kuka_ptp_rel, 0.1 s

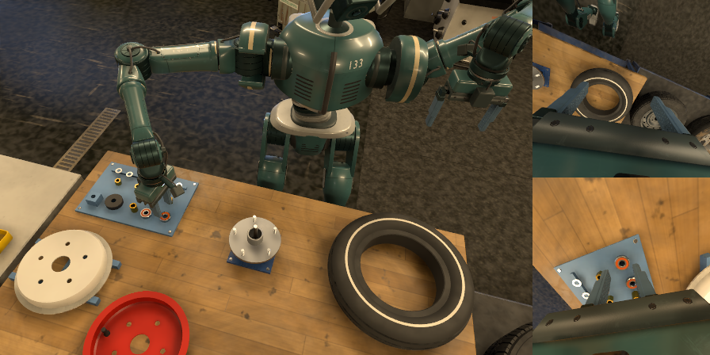R joints 95 78 -106 103 -91 79 -47, 411 -420 64, 0 1 -100, 95 -31 -1, 40. L joints -3 128 34 115 -42 96 -139, 309 280 362, 0 0 -100, 0 100 0, 110. Torso joints 400. Base. Camera 981 -126 894, -65 -2 -76, -8 100 5

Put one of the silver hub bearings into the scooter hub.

R: PTP_REL {A1 -0.75, A2 -0.27, A3 -0.26, A4 -0.36, A5 -0.28, A6 -0.94, A7 0.96}
